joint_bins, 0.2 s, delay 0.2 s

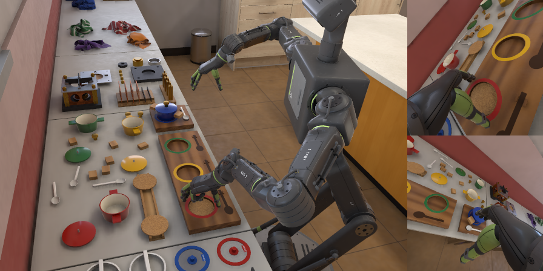R joints 66 91 -69 134 61 -62 50, 388 -336 227, -1 0 -100, 100 0 -1, 96, tips 15 -12 123, 21 106 124, 4 106 125, -13 107 122, -28 104 102. L joints 63 58 -100 124 21 -57 75, 401 178 51, 0 0 -100, -97 26 0, 96, tips 15 12 123, 23 -106 124, 6 -107 125, -10 -39 65, -22 -40 58. Torso joints 456. Base. Camera 432 1082 936, -2 -83 -56, -100 0 4

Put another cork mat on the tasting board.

128 128 128 128 128 128 128 255 128 128 128 128 128 128 128 128 128 128 128 128 128 128 128 142 134 133 113 156 141 103 255 128 128 128 128 128 128 128 128 128 128 128 128 128 128 128 128 128 128 128
